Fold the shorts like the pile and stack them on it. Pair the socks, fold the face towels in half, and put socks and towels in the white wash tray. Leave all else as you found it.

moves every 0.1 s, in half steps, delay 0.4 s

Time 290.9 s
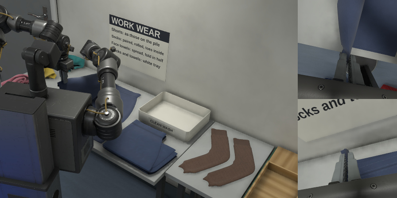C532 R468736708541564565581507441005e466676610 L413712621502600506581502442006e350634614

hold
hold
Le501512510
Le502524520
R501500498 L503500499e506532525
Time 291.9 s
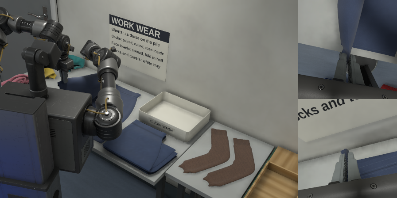C532 R469736707541564565581507442005e468675610 L414712621502600506581502442006e352639618

R527510479501500503500 L544522455498500503500
R526512481500500504500 L541524452
R529516480501500506500 L543526453498500503500
R530518481500500504500 L544530459
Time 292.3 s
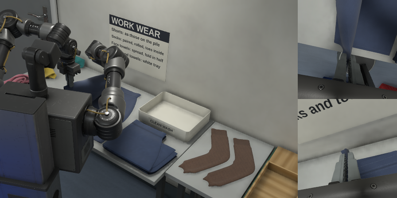C532 R476737703539565565581510442005e480672609 L425716613499600505581503442006e364641618

R528518482500498504500 L545532462498500503500
R524520484500500504500 L543534465496500502500
R524520484501500506500 L540536469
R523524486500500504500 L537540466496500502500
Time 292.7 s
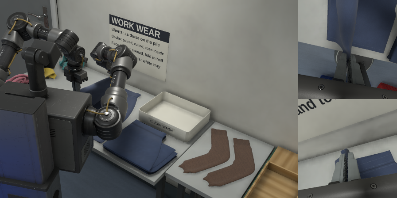C532 R481740699537566565580512442005e489670608 L433721604497600504581505442006e376643617

R522524488499500506500 L534542464498500503500
R520524487499500506500 L529544464498500503500
R519524488500500507500 L526544465498500503500
R518526490501498506500 L524546468496500502495
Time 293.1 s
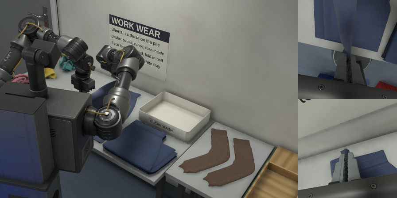C532 R486744695535567565580515442005e497671607 L442728598496600502581505442006e387648615

R515528491499498506500 L525548475495500504500
R513530490499498506500 L525550482
R512528491499500506500 L524552484498500503500
R509522494500500504500 L516540489
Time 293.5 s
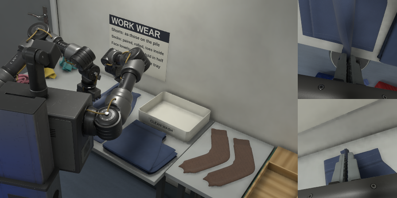C532 R489749693532569565580518442005e503673606 L447737591493600501581506442005e397654613

L508520495
R501502498
hold
hold
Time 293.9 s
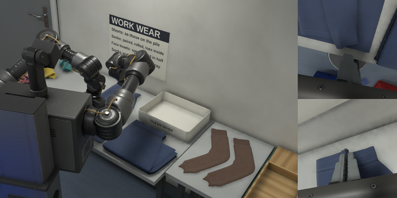C532 R492754691529571565579520443005e507675605 L451746588491600499581507442000e404661612

hold
R503510495501500506500
R506520490501498510500
R510528487502498513500
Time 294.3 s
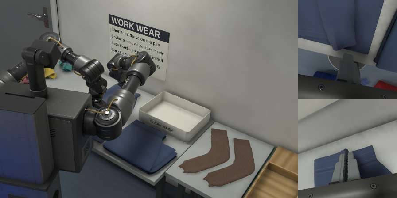C532 R492755691528571564579520443005e508676605 L452747588491600499581507442000e404661612

R512532488502498513500
R509536489502498513500
R508538491503498511529
R504524493
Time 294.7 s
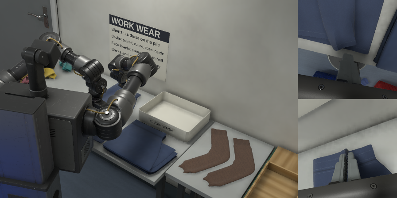C532 R493757690525572565579524443005e512677604 L452747588491600499581507442000e404661612

R503508495501500503500
hold
hold
hold
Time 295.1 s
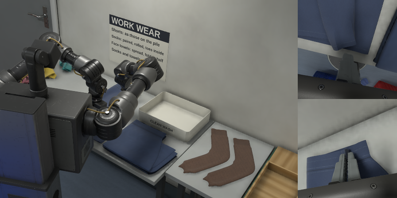C532 R495764688519573566577530444005e518682602 L452747588491600499581507442000e404661612

hold
hold
hold
R499500502494500491503
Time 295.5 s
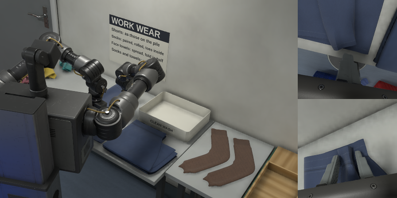C532 R495764688519573566577531444034e518682602 L452747588491600499581507442000e404661612

R498500503484500483506
R496498502479498477500
R499498502480500476504
R503498499480500476500
R506500499480500476504e444512519
R508502498480500476500
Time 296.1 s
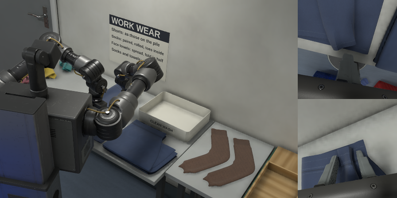C532 R495764688524575561579522443040e512681605 L452747588491600499581507442000e404661612

R507502497480500479500
R505500496488500485500
R506498494
R513498490
